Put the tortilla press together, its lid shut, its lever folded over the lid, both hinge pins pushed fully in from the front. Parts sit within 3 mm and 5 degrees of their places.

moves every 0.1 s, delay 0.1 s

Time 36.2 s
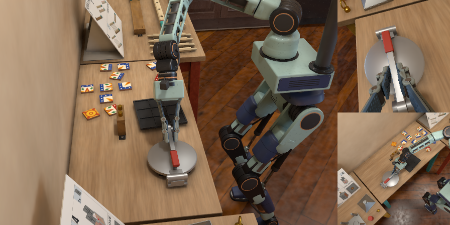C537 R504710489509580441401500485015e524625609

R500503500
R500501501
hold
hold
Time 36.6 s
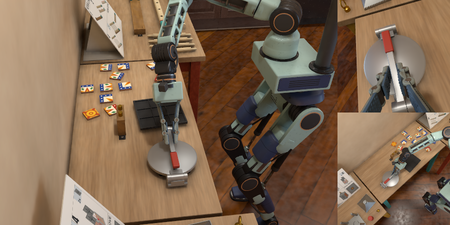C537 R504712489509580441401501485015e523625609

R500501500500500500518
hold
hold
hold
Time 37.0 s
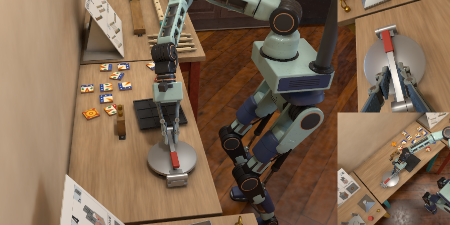C537 R504712489510580441401501485023e523626609

R500499500
R499491502
R499479503500501501500
R491471509500501510500
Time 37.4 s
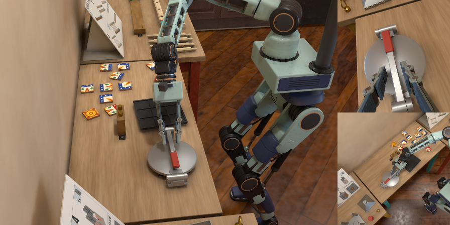C537 R504710490510580441401501485033e524625610

R482470514499501522497
R480476516500501525500
R484485512503501521500e522452490
R486491509505501519500e521455478
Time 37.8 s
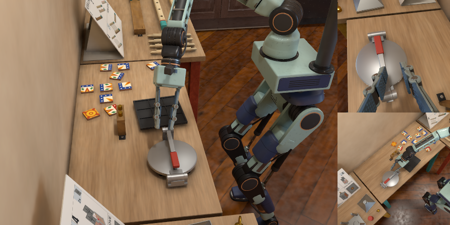C537 R498699495488579440404476487030e532606612

R486492509506501518500e524454469
R484491513510501520500e522462469
R478491517518502525500
R472490519525503526497
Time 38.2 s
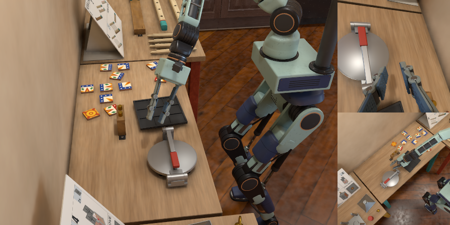C537 R491696500464578449414451484030e541588601

R471490519530504524500
R472493519534505518500e501496449
R473496520537506511500e494508449
R474500522538506504500e488517451
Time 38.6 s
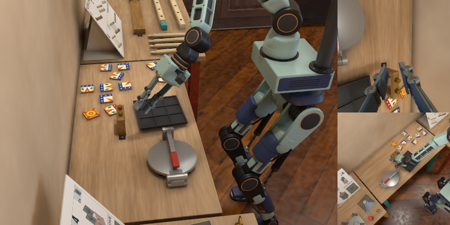C537 R479693508436575484434435462027e544583584

R475501521539506497500e484527453
R478503520537506490500e481535456
R481505519534506485500e480541460
R485505516527505484500
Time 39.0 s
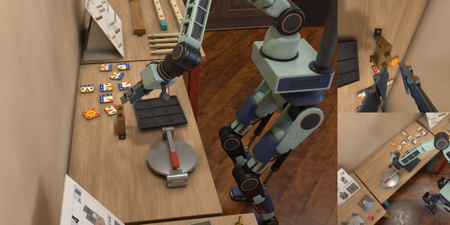C537 R467693518441573535428471437027e536597560

R489505512518504487500
R494502508510503492500
R498501503505501496500
hold
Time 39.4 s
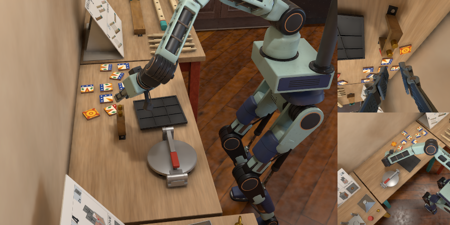C537 R463694522455571554422498437027e533606554

hold
hold
R498508503
R496517506
